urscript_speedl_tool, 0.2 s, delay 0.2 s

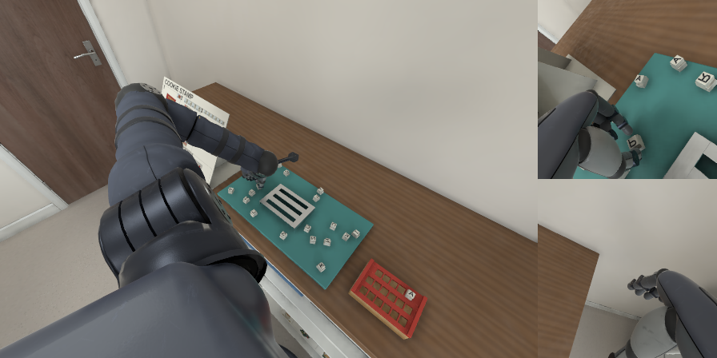R 475 181 -23, 0 100 0, 86 0 52, 96, tips 15 -12 123, 21 106 124, 4 106 125, -13 107 122, -28 104 102. L -38 618 552, 0 100 0, 39 0 -92, 10, tips 15 -30 124, 15 -65 126, 7 -44 74, -10 -40 66, -21 -39 59. Base. Head 59 47. Camera 652, 0 73 68, 100 0 0

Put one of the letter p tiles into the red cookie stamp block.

speedl(in_tool([0.000, 0.000, 0.000, 0.00, 0.00, 0.00]), a=5) # right
rq_move(0) # right
set_thumb([0.000, 0.000, 0.000]) # right
set_index([0.000, 0.000, 0.000]) # right
set_middle([0.000, 0.000, 0.000]) # right
set_ring([0.000, 0.000, 0.000]) # right
set_little([0.000, 0.000, 0.000]) # right
speedl(in_tool([0.000, 0.000, 0.000, 0.00, 0.00, 0.00]), a=5) # left
rq_move(245) # left
set_thumb([0.000, -0.023, 0.000]) # left
set_index([0.001, 0.025, 0.000]) # left
set_middle([0.000, 0.000, 0.000]) # left
set_ring([0.000, 0.000, 0.000]) # left
set_little([0.000, 0.000, 0.000]) # left
set_base([0.000, 0.000, 0.00])
set_head([0.00, 0.00])
